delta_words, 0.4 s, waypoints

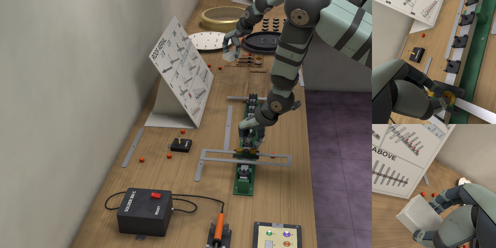R 148 714 1739, 0 100 0, -66 0 75, 32, tips 13 16 105, 20 61 105, 5 61 105, -9 36 47. L 159 751 1137, 4 100 -4, 75 -5 -66, 0, tips 13 -30 104, 14 -47 105, 6 -37 62, -9 -34 55. Base. Camera 1638, -2 51 86, 100 5 0

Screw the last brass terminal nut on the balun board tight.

R left 1 up 1 near 1 close 15t503526493i499486497m499487495r500500500 L left 1 down 1 near 1 ccw 1 open 1t500500501i500499501m500500500r500500499 B500500500
